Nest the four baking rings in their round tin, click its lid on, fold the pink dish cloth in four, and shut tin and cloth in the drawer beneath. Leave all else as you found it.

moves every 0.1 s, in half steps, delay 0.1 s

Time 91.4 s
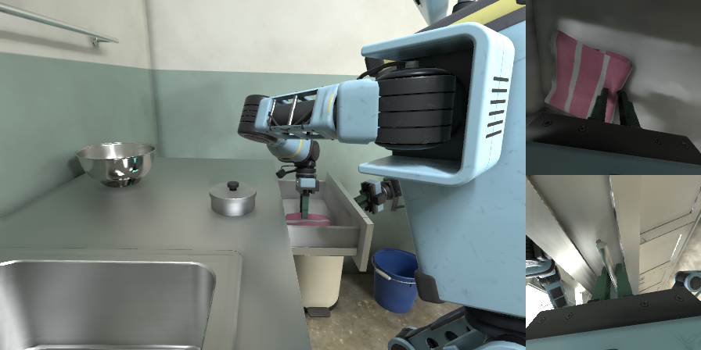C519 R576599469413524457526597500012e693555480 L537605459500597474500526597020e500521413

hold
hold
hold
L499476498504500500500
L500448496510500501532
L498424489514500501500
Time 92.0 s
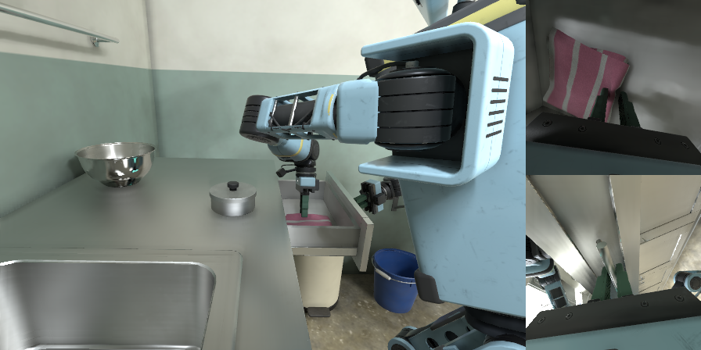C519 R576599469413524457526597500012e693555480 L538604460500597475500525597020e500520413

L500412484514500501500e462436471
L501404478513500499500e466430469
L503398473512500500500e468430465
L501396469512500500500e467436459
L498396469512500500500e469440455
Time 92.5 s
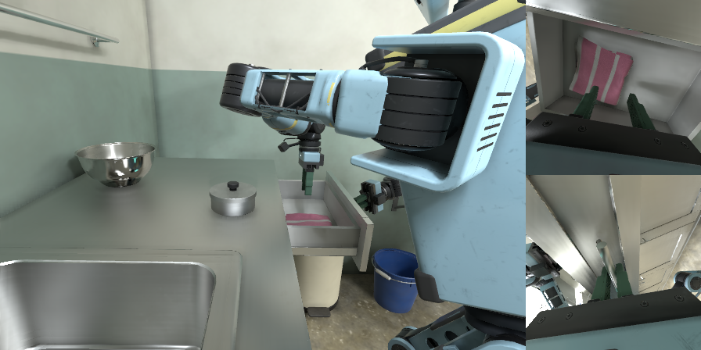C519 R576599469413523457526597500012e693555480 L538579456500599488500512599052e490503405

L489400465511500498500e469442446
L478406458512500500500e467444436
L459424445507500500500e462458423
L440444437504500500500e460472412
L424468433
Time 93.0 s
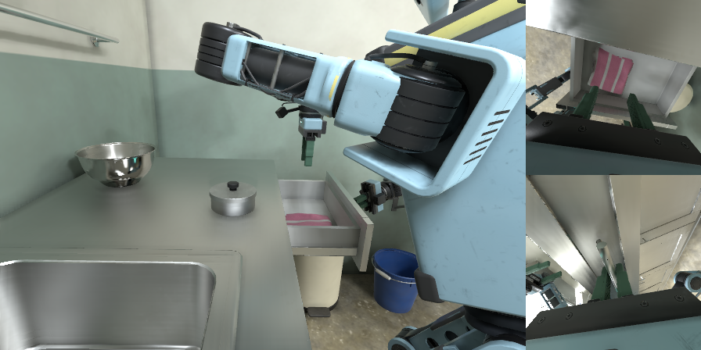C519 R576599469413523457526597500012e693555480 L532554445500600499500501600052e481488388

L417488433
L413498435
L411502434
L412504433e483516399
L414504432e490512399
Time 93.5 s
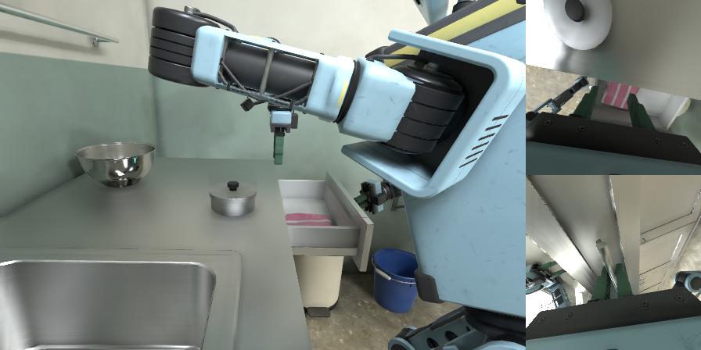C519 R576599469413523457526597500012e693555480 L509550427500600500500500600052e470490360

L412502433
L416502435
L428502445
L446502460
L472500479
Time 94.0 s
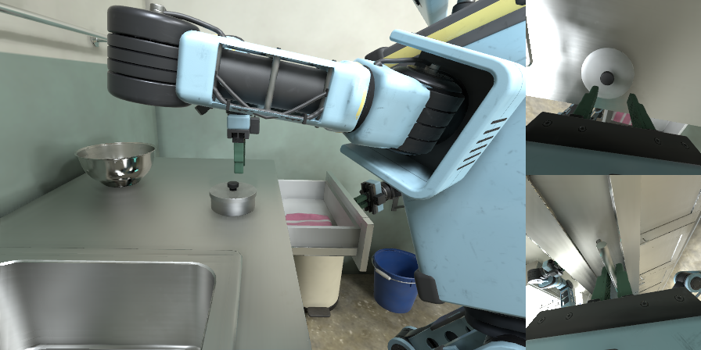C519 R576599469413523457526597500012e693555480 L486550410500600501500499600052e469495335

L492500493
hold
hold
L503518498
L505534497
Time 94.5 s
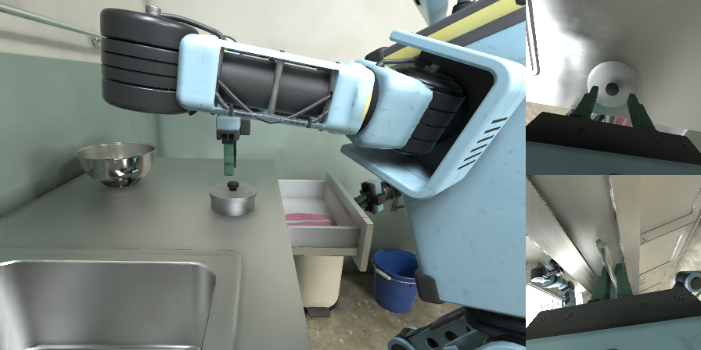C519 R576599469413523457526597500012e693555480 L483551408499600500500500600052e470496331

L503538498
L502534499
L502532499e499504503
L502530499
L500518500
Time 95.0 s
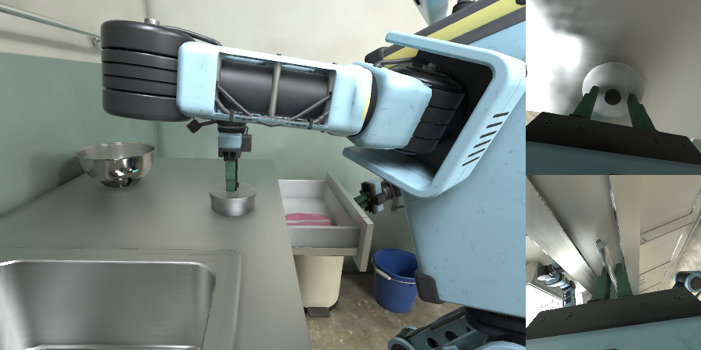C519 R576599469413523457526597500012e693555480 L484561408500600500500500600052e469499332

hold
hold
L499500498500500500460
L499500498500500500460
L500502500500500500460
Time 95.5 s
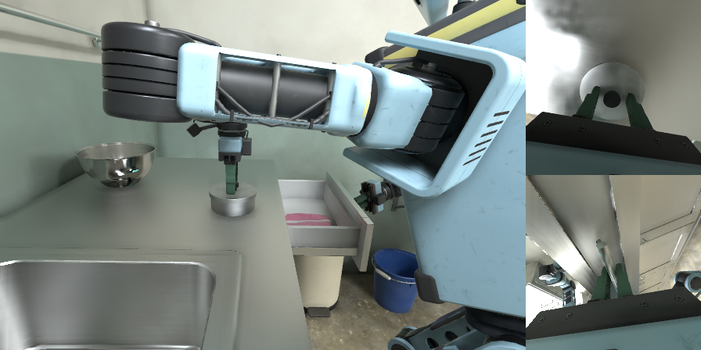C519 R576599469413523457526597500012e693555480 L484562408500600500500500600040e469499332

L500502500499500498467
hold
hold
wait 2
L502476499
L506454506
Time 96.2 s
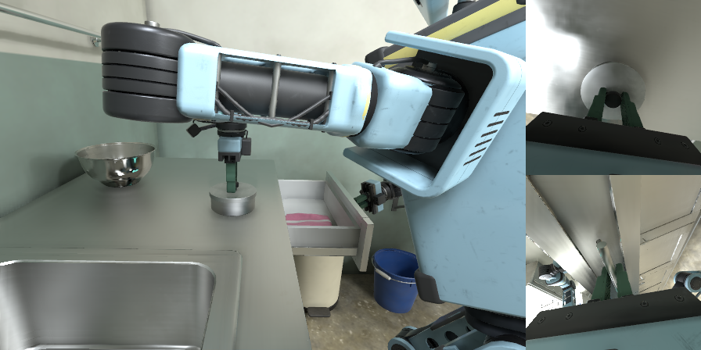C519 R576599469413523457526597500012e693555480 L484562408500600500500500600026e469499332

L521450527
L537460552
L552476574e495468586
L562492587501500502500
L565500587
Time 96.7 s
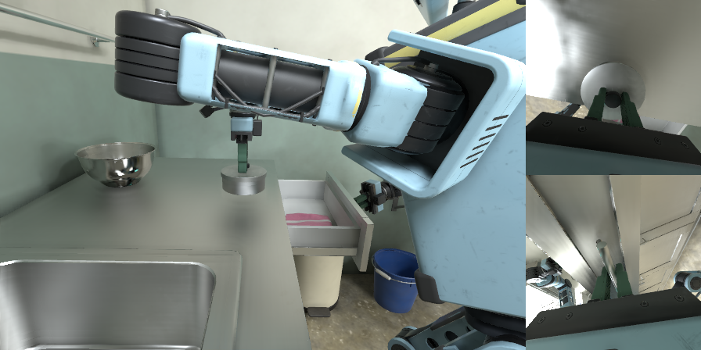C519 R576599469413524457526597500012e693555480 L491552418500600500500500600026e469493344

L566498589
L565498587e522490610
L566498589e528490604
L566498589e537490603
L565498587e544492599
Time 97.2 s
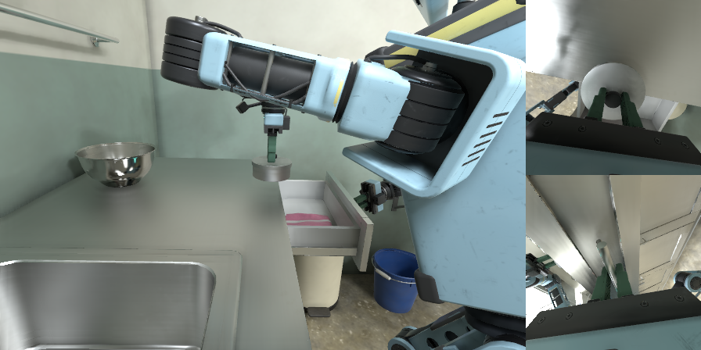C519 R576599469413524457526597500012e693555480 L510552442500600500500500600026e474490374

L565498587e548500595
L565498587e555502591
L566500589e562502587
L565498587e570502584
L561514580
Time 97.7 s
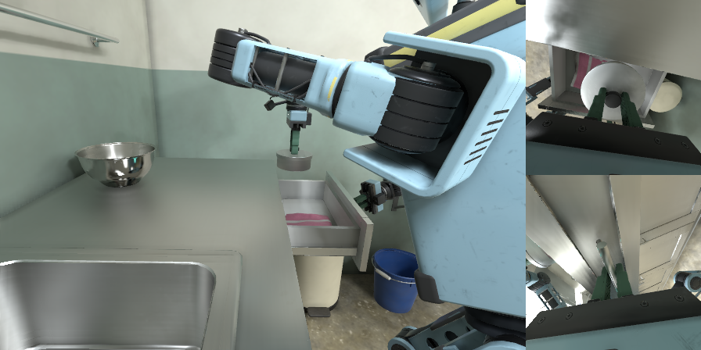C519 R576599469413524457526597500012e693555480 L528552467500600500500500600026e489489400

L554528573
L535554549
L517576525
L503586510e510546513
L498588501e505544509
